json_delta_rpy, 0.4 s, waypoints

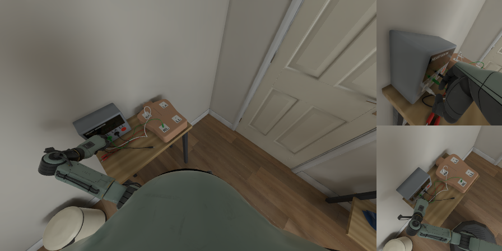R 463 503 73, 26 16 -95, 83 -54 14, 4, tips 22 40 128, 24 73 130, 8 52 88, -14 48 79. Base. Camera 104 -2 749, 60 -2 -80, -3 -100 0

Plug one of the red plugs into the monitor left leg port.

{"arm": {"position": {"x": -20.9, "y": -10.6, "z": -4.5}, "rotation": {"roll": 1.5, "pitch": -1.3, "yaw": 25.6}, "thumb": {"thumb_x": 0.1, "thumb_y": 0.1, "thumb_z": 0.0}, "index": {"index_x": 0.0, "index_y": -0.2, "index_z": 0.0}, "middle": {"middle_x": -0.1, "middle_y": 0.1, "middle_z": 0.6}, "ring": {"ring_x": 0.0, "ring_y": 0.1, "ring_z": 0.1}}, "base": {"forward": 0.1, "left": 0.0, "turn_left": 0.0}}
